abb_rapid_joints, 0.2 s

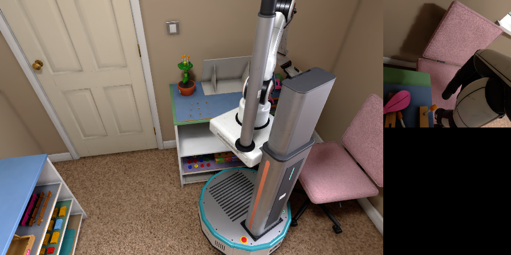R joints 60 29 115 -68 55 112, 206 -504 883, 1 2 -100, -82 -58 -2, 9, tips 21 45 176, 22 88 178, 9 62 105, -14 57 93, -31 55 85. Torso joints 576. Base. Camera -574 730 1766, 64 -37 -67, -53 -85 -4
MoveAbsJ [59.8,29.1,115.1,-68.0,54.7,111.9], vmax, fine, tool0;
g_MoveTo 8.9;
Set_thumb [21.3,44.8,176.4];
Set_index [22.1,87.9,178.4];
Set_middle [9.0,62.1,105.0];
Set_ring [-13.7,56.7,93.3];
Set_little [-30.6,55.2,84.6];
Set_torso [576.2];
Set_base [0.0,0.0,0.0];

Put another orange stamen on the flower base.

MoveAbsJ [61.2,32.0,113.9,-66.4,51.9,111.6], vmax, fine, tool0;
Set_thumb [21.2,44.8,176.3];
Set_index [21.9,87.7,178.4];
Set_middle [8.9,62.3,104.3];
Set_ring [-13.7,56.6,92.6];
Set_little [-30.0,56.0,84.0];
Set_base [0.1,0.0,0.0];
